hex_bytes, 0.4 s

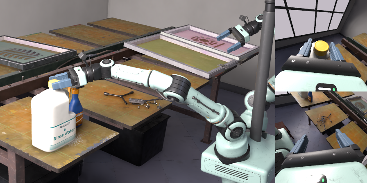R 489 523 2031, -82 55 -17, -40 -34 85, 94. L -281 600 1504, -92 22 -33, -34 1 94, 59. Camera 868, 3 37 93, 100 -8 0

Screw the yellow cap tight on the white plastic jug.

8008008008008008000007FC7FF7F9C3E92C741607
